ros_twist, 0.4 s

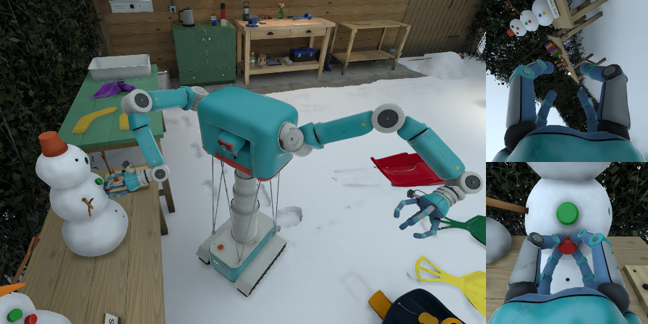R 580 -252 299, 82 -56 -14, -48 -52 -70, 20, tips 0 -16 122, 17 0 122, 0 18 122, -17 0 122. L 149 713 416, 82 -39 -42, -49 -11 -86, 56, tips 0 34 123, 34 0 123, 0 -35 123, -35 0 123. Base. Camera 835 623 1028, -62 -48 -62, -62 79 1

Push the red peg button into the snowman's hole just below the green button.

right_twist: {linear: {x: -0.015, y: 0.013, z: 0.002}, angular: {x: 0.00, y: 0.00, z: 0.00}}
right_gripper: {position: 0.026}
right_thumb: {thumb_x: 0.000, thumb_y: -0.065, thumb_z: 0.039}
right_index: {index_x: 0.087, index_y: 0.000, index_z: 0.060}
right_middle: {middle_x: 0.000, middle_y: 0.086, middle_z: 0.059}
right_ring: {ring_x: -0.087, ring_y: 0.000, ring_z: 0.061}
left_twist: {linear: {x: 0.001, y: 0.000, z: 0.000}, angular: {x: 0.00, y: 0.00, z: 0.00}}
left_gripper: {position: 0.056}
left_thumb: {thumb_x: 0.000, thumb_y: 0.000, thumb_z: 0.000}
left_index: {index_x: 0.000, index_y: 0.000, index_z: 0.000}
left_middle: {middle_x: 0.000, middle_y: 0.000, middle_z: 0.000}
left_ring: {ring_x: 0.000, ring_y: 0.000, ring_z: 0.000}
cmd_vel: {linear: {x: 0.000, y: 0.000}, angular: {z: 0.000}}
